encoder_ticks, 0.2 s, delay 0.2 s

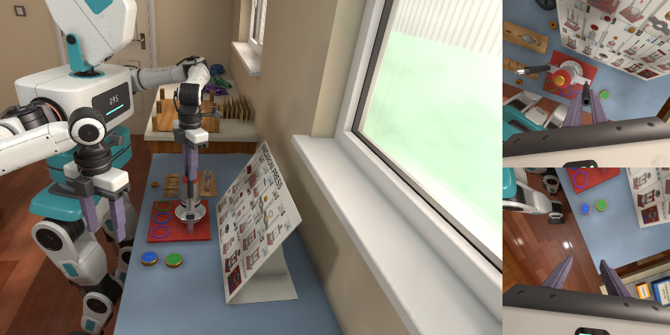R joints 107 84 -86 119 -78 107 -42, 340 -390 268, 0 0 -100, 98 -19 0, 68. L joints 107 0 -94 79 -73 90 128, 427 -69 253, 0 0 -100, 76 -65 0, 18. Torso joints 375. Base. Camera 728 -897 786, -11 86 -49, 98 18 9
3264,3004,1066,3408,1158,3263,1572,68,3261,2047,983,2943,1218,3070,3502,18,375,0,0,2048

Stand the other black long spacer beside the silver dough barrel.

3264,3004,1066,3408,1158,3263,1572,68,3212,2049,942,2969,1175,3015,3517,0,375,0,0,2048
